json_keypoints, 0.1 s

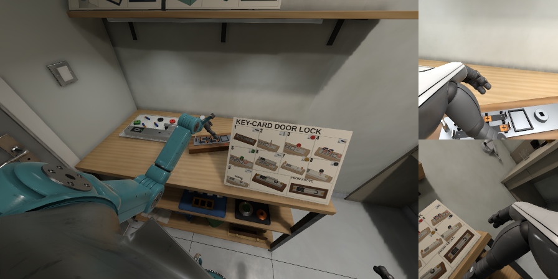R 371 -254 903, 60 79 -9, 80 -61 -1, 96, tips 15 -12 123, 21 106 124, 4 106 125. L 613 378 939, 54 -37 -76, -57 -82 0, 96, tips 15 36 106, 21 -88 125, 4 -88 125. Base. Head 36 42. Camera 127 49 1393, 60 43 -67, 59 -81 0
{"right": {"points": [298.9, -349.1, 913.3, 325.2, -218.8, 903.2, 417.5, -289.2, 902.3], "thumb": [15.0, -12.0, 123.1], "index": [21.2, 105.6, 124.3], "middle": [4.0, 106.3, 125.3]}, "left": {"points": [548.4, 422.5, 1029.6, 579.4, 330.3, 938.5, 646.0, 425.3, 938.8], "thumb": [15.3, 36.2, 106.0], "index": [20.8, -88.3, 125.5], "middle": [4.2, -88.3, 125.2]}, "base": [0.0, 0.0, 0.000], "head": [0.626, 0.734]}

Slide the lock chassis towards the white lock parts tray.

{"right": {"points": [299.0, -349.0, 912.9, 325.4, -218.8, 902.9, 417.6, -289.1, 902.0]}, "left": {"points": [521.3, 440.9, 1035.7, 555.1, 347.5, 946.8, 620.8, 443.1, 947.1], "thumb": [14.5, 35.9, 106.1], "index": [20.8, -76.3, 125.5], "middle": [4.2, -76.4, 125.2]}, "base": [0.2, 0.2, 0.000], "head": [0.623, 0.734]}
